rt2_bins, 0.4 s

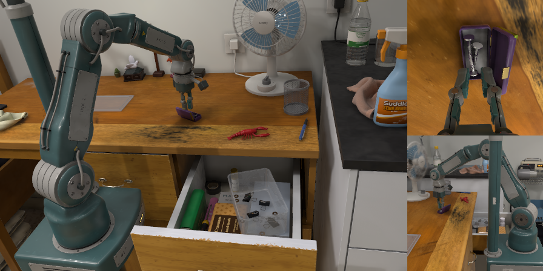R 213 467 968, -2 -4 -100, -49 -87 4, 14. Camera 559 -594 1514, -23 82 -51, 97 21 -11

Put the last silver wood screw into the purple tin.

0 128 102 178 128 128 128 58
